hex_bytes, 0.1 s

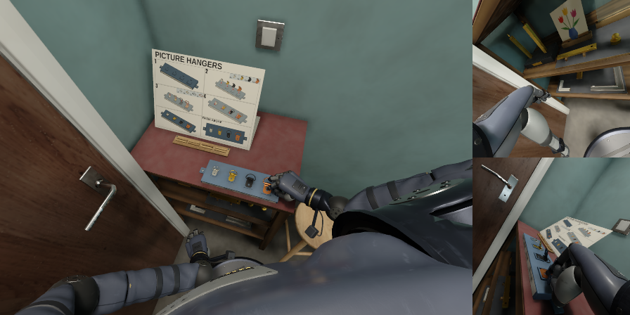R 116 649 289, -49 82 31, -61 -57 55, 0, tips 21 44 81, 17 51 125, 6 44 74, -10 40 66, -22 38 60. L -129 895 140, 0 100 0, 37 0 -93, 96, tips 15 12 123, 21 -106 124, 4 -106 125, -13 -107 122, -28 -104 102. Base. Head -21 57. Camera 1536, 0 84 54, 100 0 0

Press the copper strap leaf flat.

8018467CC800800800FFF800800800800800800800800800800800800800800800800800800800800800000800800800800800800800800800800800800800800800800800800800800
